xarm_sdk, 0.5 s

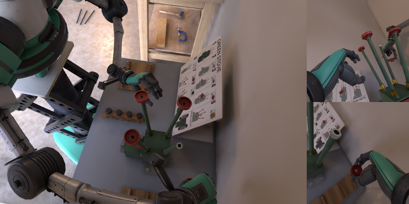R 618 -359 274, -5 8 -100, 85 53 0, 36, tips 15 21 124, 25 71 125, 6 72 125, -11 42 56, -22 42 51. L 463 -89 270, 76 -58 -30, -38 -1 -93, 54, tips 15 -12 124, 24 -81 125, 6 -81 125, -10 -40 66, -21 -39 60. Base. Camera 511 -445 883, -7 49 -87, 99 17 2
right.set_servo_cartesian([617.9, -359.1, 274.4, -179.9, -5.5, 121.8])
right.set_gripper_position(317)
right.move_thumb(14.7, 20.6, 124.4)
right.move_index(24.5, 70.8, 125.0)
right.move_middle(6.4, 72.0, 125.4)
right.move_ring(-10.5, 42.3, 56.1)
right.move_little(-21.9, 41.9, 50.5)
left.set_servo_cartesian([463.0, -88.8, 270.4, -108.1, -13.3, -123.3])
left.set_gripper_position(476)
left.move_thumb(15.0, -12.3, 124.3)
left.move_index(24.1, -80.8, 125.3)
left.move_middle(5.9, -81.2, 125.2)
left.move_ring(-10.2, -40.5, 66.0)
left.move_little(-21.3, -38.7, 59.6)
base.move(0.0, 0.0, 0.0)

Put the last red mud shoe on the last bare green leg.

right.set_servo_cartesian([617.3, -358.6, 326.6, -179.9, -5.5, 121.8])
right.set_gripper_position(189)
right.move_thumb(17.0, 43.4, 118.4)
right.move_index(22.9, 59.4, 122.3)
right.move_middle(6.0, 59.1, 121.4)
right.move_ring(-10.3, 42.1, 56.3)
right.move_little(-21.5, 41.9, 50.4)
left.set_servo_cartesian([463.0, -88.8, 269.4, -108.3, -13.2, -123.2])
left.set_gripper_position(475)
left.move_thumb(15.2, -11.7, 124.2)
left.move_index(24.1, -80.9, 125.3)
left.move_ring(-10.2, -40.6, 65.4)
left.move_little(-20.9, -38.7, 59.8)
base.move(0.0, 0.2, 0.0)
